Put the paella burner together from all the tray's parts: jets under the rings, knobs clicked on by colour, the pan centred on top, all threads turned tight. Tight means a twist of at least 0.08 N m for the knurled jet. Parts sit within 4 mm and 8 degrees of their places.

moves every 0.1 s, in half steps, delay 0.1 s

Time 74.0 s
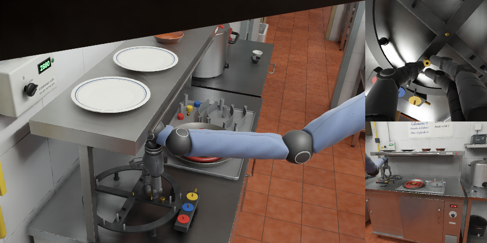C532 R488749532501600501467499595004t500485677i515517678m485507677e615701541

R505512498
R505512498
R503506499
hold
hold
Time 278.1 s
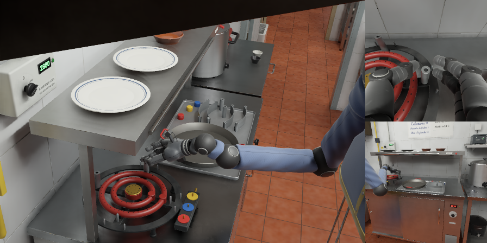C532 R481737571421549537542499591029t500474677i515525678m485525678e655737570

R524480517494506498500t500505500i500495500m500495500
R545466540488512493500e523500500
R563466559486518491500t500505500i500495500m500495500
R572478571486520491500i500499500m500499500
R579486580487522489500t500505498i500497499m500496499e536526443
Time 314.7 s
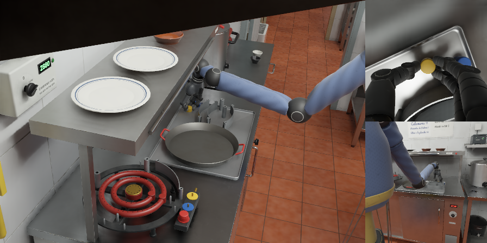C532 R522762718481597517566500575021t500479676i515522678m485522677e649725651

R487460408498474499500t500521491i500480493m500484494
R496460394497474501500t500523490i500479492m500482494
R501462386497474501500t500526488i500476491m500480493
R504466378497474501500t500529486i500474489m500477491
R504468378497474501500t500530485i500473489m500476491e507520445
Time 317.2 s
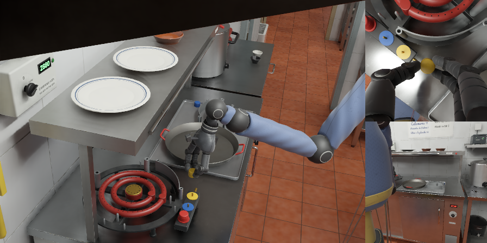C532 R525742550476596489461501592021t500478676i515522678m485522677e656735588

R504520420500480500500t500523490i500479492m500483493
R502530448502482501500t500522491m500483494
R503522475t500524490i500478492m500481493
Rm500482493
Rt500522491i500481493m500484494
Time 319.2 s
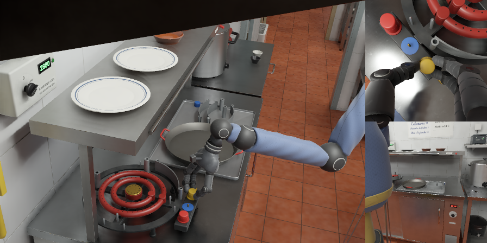C532 R525752537468593481450501587021t500477676i515521677m485521675e665737579

R503502499
R503492499
R503486499
R504486499
Rt500531485m500477491
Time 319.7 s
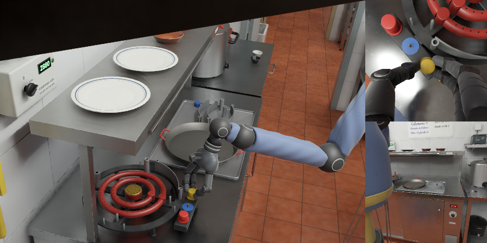C532 R525751537469593480450502587021t500478676i515522678m485522677e664737578

hold
Rt500529487i500475490m500478492
Rt500523490i500479492m500483494
R503498499t500521491i500480492m500484494
R503502499t500522491
R503512499i500480493
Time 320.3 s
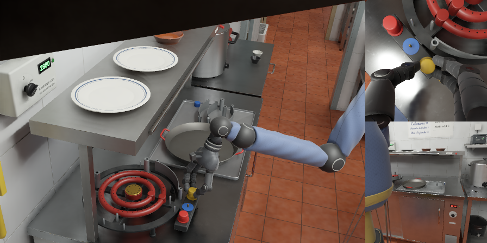C532 R525750537469593480450502587022t500478676i515522678m485522677e664737578

R503520499
R504524499
R504532499t500525489i500478492m500482494
R504534499t500529486i500476490m500480494
R503530499t500532484i500474489m500478493
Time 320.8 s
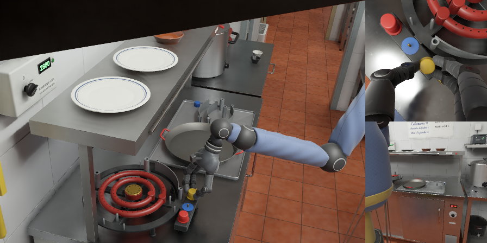C532 R525752537468593480450501587021t500478676i515522678m485521675e665737579

R503518497
R503504497
R503492499
R504484499
R504484499
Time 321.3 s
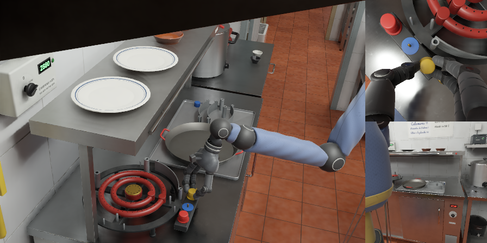C532 R525751537469593481450501587021t500478676i515522678m485521676e664737579

hold
Rt500528487i500476491m500480493
Rt500523490i500480493m500484495
Rt500517493i500485495m500488496
Rt500506498i500495498m500496499
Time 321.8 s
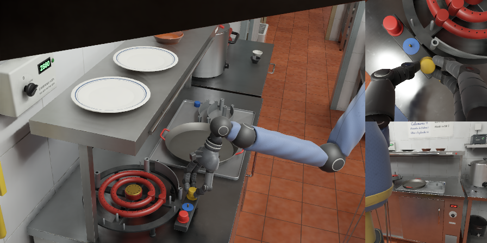C532 R525750537469593480450502587022t500478676i515522678m485522677e664737578

R503496499t500499500i500500499m500501500
Rt500498500i500502500m500502500
Rt500497500i500502500m500503500
Rt500497500i500503500m500504500
Rt500495500i500506500m500506501
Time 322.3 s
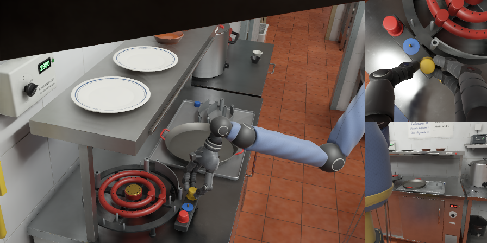C532 R525750537469593480450502587028t500474676i515525678m485525677e664737578

Ri500505500
Rt500497500i500503500m500502501
hold
R503492499499500502500t500499500
R504472499497500508500
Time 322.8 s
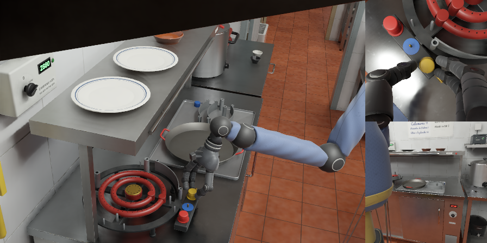C532 R525749537469593480450502587037t500470676i515530678m485529678e664737578

R504452499495500515500
R504440499493502519500m500501500
R504442499493502519500
R502460501
R503484499499500504500
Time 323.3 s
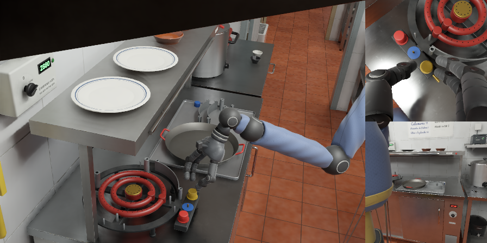C532 R525737537457587475451500587038t500469676i515530678m485530678e669739576

hold
hold
B499500500
B491498503
B476496509
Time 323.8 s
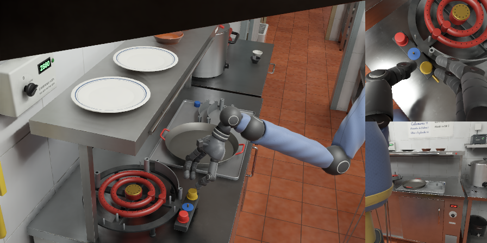C532 R525737537457587475451500587038t500469676i515530678m485530678e669739576

R508494503499500502500 B461493514
B452492517
B451492517
B458493515
B470494510
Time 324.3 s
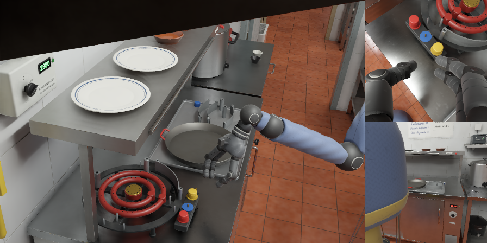C532 R547736540457586472446500584038t500469676i515530678m485530678e688739586

B486497505
hold
hold
hold
hold
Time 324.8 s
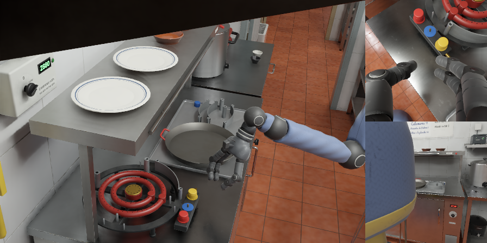C532 R548738538459587473445500583038t500469676i515530678m485530678e690739588

hold
hold
hold
hold
hold
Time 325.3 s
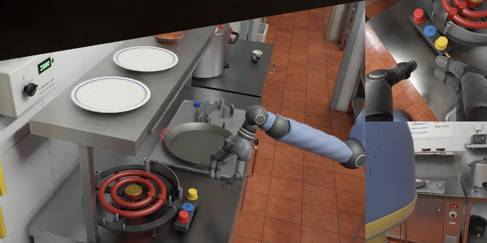C532 R549737539458587472445500583038t500469676i515530678m485530678e690739588

hold
R474498497511494487500t500508500i500491500m500492500
R443502492525488473500t500511500i500487500m500488500
R420502492529484466500t500511500i500487500m500488500
R421506495528482463500t500508501i500493500
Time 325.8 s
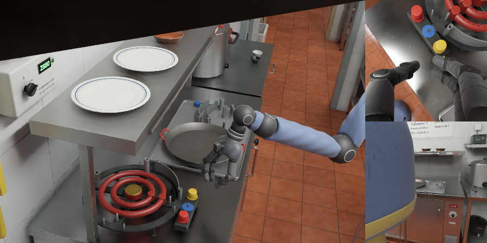C532 R539739538474595483439497579019t500479676i515519679m485520678e669729589

R428500493528482465500t500508497i500493497m500493497
R434496493525484467500t500503500i500496500m500496500
R453496495518488475500t500506497i500494498m500495498
R477494498509494488500t500516494i500487496m500488496
Rt500500501i500499500m500500501
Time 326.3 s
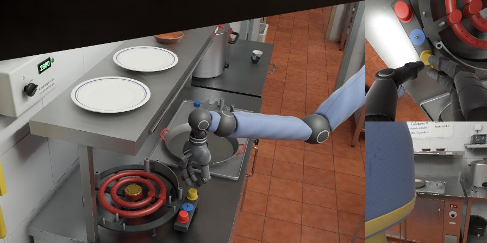C532 R524740537500600500429500571000t500489674i515510676m485511676e643706585

Rt500507498i500494498m500494499
Rt500492504i500506503m500505503
hold
R503498499m500504502
hold
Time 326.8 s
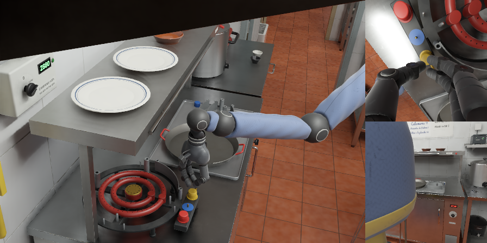C532 R524740537500600500429500571004t500486676i515512678m485512678e643706585

Ri500501500
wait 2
R503506499
R503516499
R503520499
R504516499500500500500
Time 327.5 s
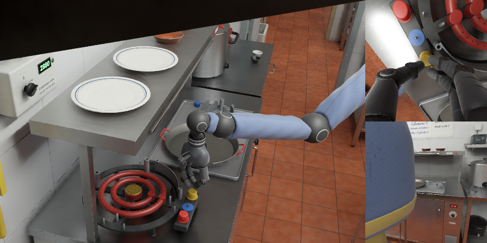C532 R524742537500600500429500571005t500485676i515513678m485513678e643707585

R504514499
R504512499
R502512501
R503516499
R504524499
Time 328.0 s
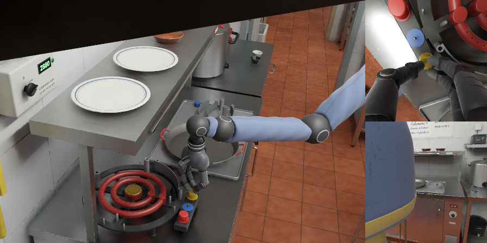C532 R524746537500600500429500571004t500485676i515512677m485512677e644707585

R505530498m500502501
R505532498
R505534498i500503502
Rt500504499i500500501m500500501
Rt500509497i500497500m500497500
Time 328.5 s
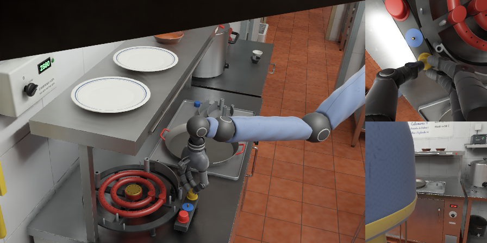C532 R523747537499600500430499571003t500485676i515511676m485511676e643707585

Rt500513494i500494498m500493498
Rt500514494i500493498
R506530496t500514494m500493498
R504516499t500514494i500495499m500495499
R502502501500500500500
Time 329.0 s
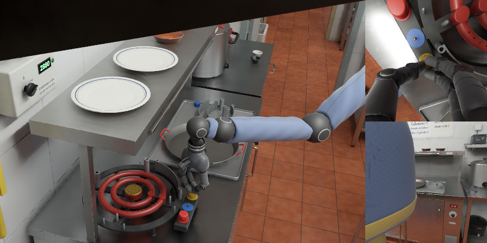C532 R524747536500600500429500571000t500489674i515505673m485505674e643707584

R499488502t500511496i500498500m500498500
R499474502t500509497i500500501m500500501
R501462503t500507497i500502501m500502501
R506460502t500493503i500508504m500509504
R508474501
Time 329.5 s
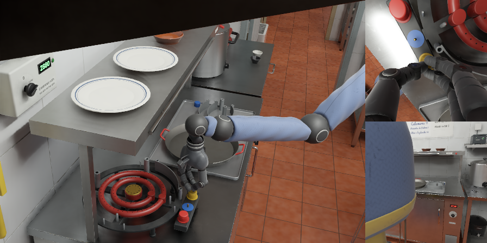C532 R523743537500600500429500571000t500493674i515506675m485506675e643707585

Rt500493503i500506503
hold
hold
R502500535499496502500t500496500i500504500m500504500
R504502576499490502500t500488500i500513500m500512500
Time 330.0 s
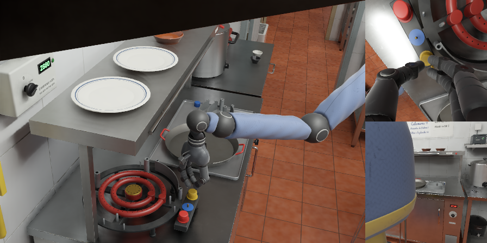C532 R524741537500600500429500570005t500485677i515513678m485513678e643707586

R506506606499486504500t500484500i500516500m500516500
R507504615499484504500
R506508624499484504500
R505508627499484504500i500503500
R506510630501484504500
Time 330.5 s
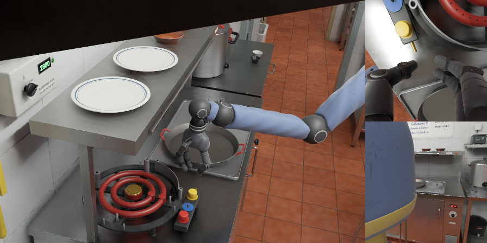C532 R524743564497600498421499561036t500470677i515528678m485529678e648716597

R505508632501482504500
R506506634501482503500
R506506636501482503500e507510539
R504508636501482504500e503506537
R504508634499482504500e499504542
